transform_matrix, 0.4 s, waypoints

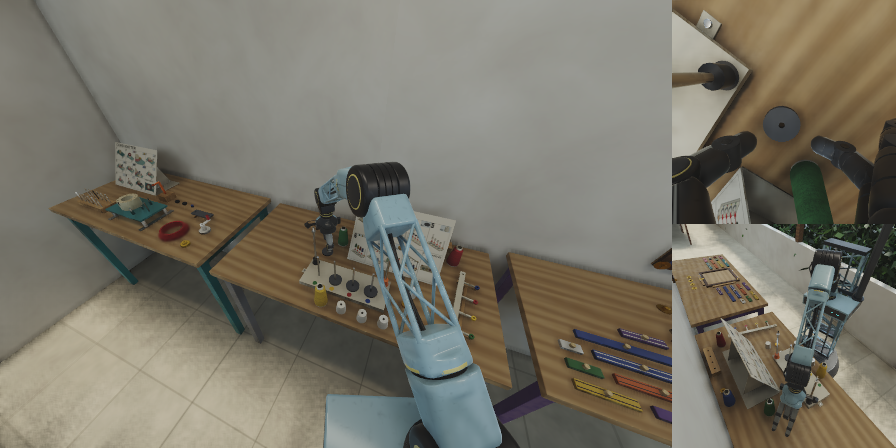R 828 278 38, 0 0 -100, 97 25 0, 63, tips 0 -44 169, 30 119 162, 0 42 171, -30 124 157. Base. Camera 25 206 827, 77 3 -64, 3 -100 0
matrix: -0.255 0.967 -0.001 0.828 0.967 0.255 0.001 0.278 0.001 -0.001 -1.000 0.038; gripper: 0.063; thumb: 0.000 -0.044 0.169; index: 0.030 0.119 0.162; middle: 0.000 0.042 0.171; ring: -0.030 0.124 0.157
base: 0.000 0.000 0.000

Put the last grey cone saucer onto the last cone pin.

matrix: -0.255 0.967 0.000 0.826 0.967 0.255 0.001 0.278 0.001 0.000 -1.000 0.000; gripper: 0.062; index: 0.030 0.124 0.157
